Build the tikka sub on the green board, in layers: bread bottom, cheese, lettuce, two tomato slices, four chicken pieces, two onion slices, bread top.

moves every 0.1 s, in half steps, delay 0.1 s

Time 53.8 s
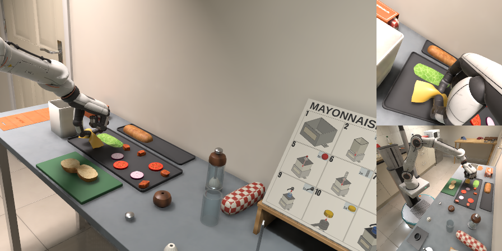C523 R417645543501600501581499559000t524551654i527575655m509564589r486561580l469559572e374546423

Rm500499504r500499503l501499503
Rt501503499m500499506r500499504l501498504
Rt501502499i500499500m500499506r500499505l501498504
Rm499499506r500499504l501499504
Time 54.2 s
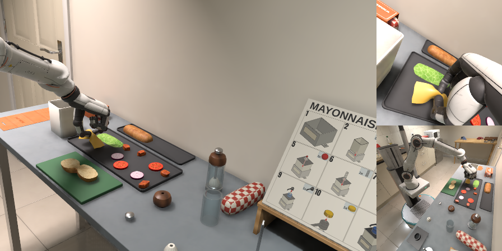C523 R418645543501600500581499559000t524551655i526575656m510563593r486560583l470558575e374546423

R500496496m499499505r500499504l500499503
Rm500500504r500499503l500499503
Rt500501500m500500503r500499503
Rm500500503l501500502
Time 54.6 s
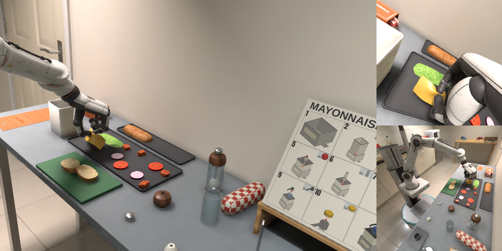C523 R418645543501600501581499559000t524552654i526576657m509561599r486558588l469556580e374546423

Rr500500502
Rm500501502l501500501
Rl500500501
hold
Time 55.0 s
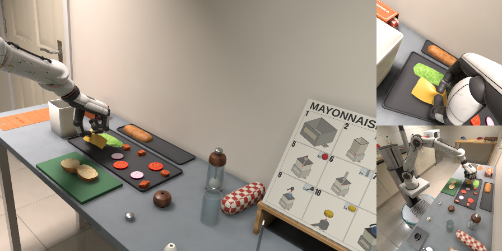C523 R418645543501600500581499559000t524552655i526576657m509561602r486558591l470556582e374546423

Rr500499501
hold
Rm500500501
hold
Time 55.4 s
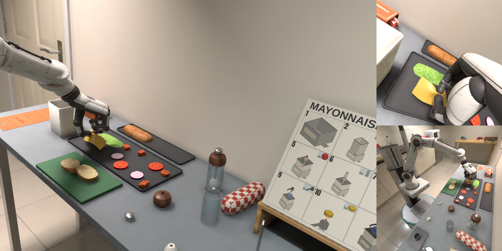C523 R418645543501600500581499559000t524552655i526576657m509562602r486557592l470556582e374546423

hold
hold
hold
hold
